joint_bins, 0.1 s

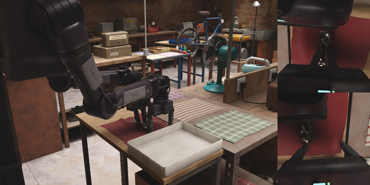R joints 19 -6 -17 70 6 -90 -78, 535 -82 13, 0 0 -100, 100 -1 0, 108. L joints 20 -6 -14 69 -63 -80 -13, 492 6 18, 3 -18 -98, -100 1 -3, 25. Torso joints 866. Base. Camera -176 -902 526, 56 77 -30, 80 -59 -3

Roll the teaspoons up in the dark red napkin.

128 128 128 128 128 128 128 250 127 128 128 130 128 128 129 57 128 128 128 128
